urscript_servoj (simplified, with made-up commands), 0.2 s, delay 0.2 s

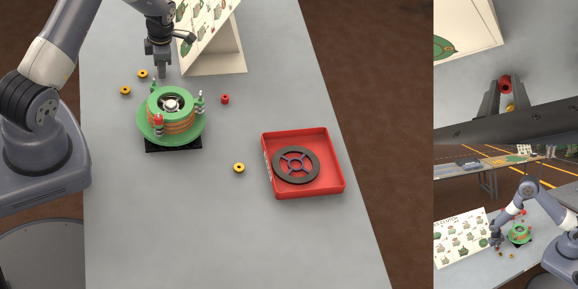R joints -29 56 85 -1 38 47, 478 230 818, 1 0 -100, -30 -95 0, 21. Torso joints 541. Base. Camera -95 -1137 2277, 31 56 -77, 90 -44 5
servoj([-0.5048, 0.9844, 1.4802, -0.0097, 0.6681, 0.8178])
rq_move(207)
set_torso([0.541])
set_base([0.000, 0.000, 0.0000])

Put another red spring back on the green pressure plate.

servoj([-0.5042, 0.9237, 1.4903, -0.0091, 0.7186, 0.8165])
rq_move(255)
